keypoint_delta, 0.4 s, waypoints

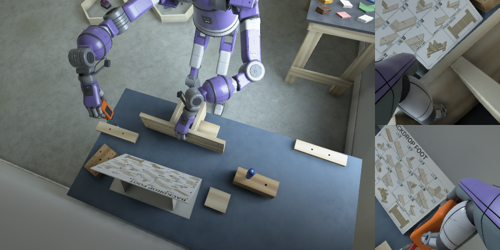R -416 862 475, -1 100 -2, 6 -2 -100, 33, tips 23 23 124, 15 73 125, 3 70 125, -12 70 121. L -109 1107 462, 0 100 0, 53 0 85, 13, tips 16 -33 123, 21 -62 125, 4 -60 125, -13 -57 122. Base. Camera 1194, -7 91 41, 100 8 0

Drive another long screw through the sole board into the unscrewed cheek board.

R500499501501499484500499514t500550473i505465487m502483493 L500494500493500490506500511t507453470i499531485m501517492r501509496 B500500500
